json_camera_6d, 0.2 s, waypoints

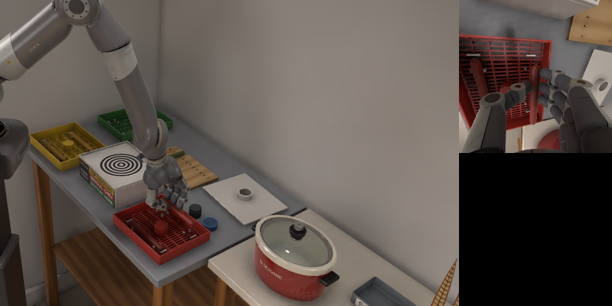R -187 152 1684, 11 73 67, 73 -52 45, 12, tips 0 -19 176, 30 16 178, 0 16 178, -30 16 178. Base. Camera 1085, 10 -85 -51
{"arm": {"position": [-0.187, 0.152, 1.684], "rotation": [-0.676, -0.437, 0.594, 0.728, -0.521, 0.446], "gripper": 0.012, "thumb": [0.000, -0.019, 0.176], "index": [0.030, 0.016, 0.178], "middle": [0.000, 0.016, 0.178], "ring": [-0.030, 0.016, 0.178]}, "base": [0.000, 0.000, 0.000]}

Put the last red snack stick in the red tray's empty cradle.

{"arm": {"position": [-0.191, 0.165, 1.694], "rotation": [-0.683, -0.427, 0.593, 0.720, -0.527, 0.451], "gripper": 0.000, "thumb": [0.000, -0.011, 0.173], "index": [0.030, 0.011, 0.177], "middle": [0.000, 0.012, 0.177], "ring": [-0.030, 0.012, 0.177]}, "base": [0.000, 0.000, 0.000]}
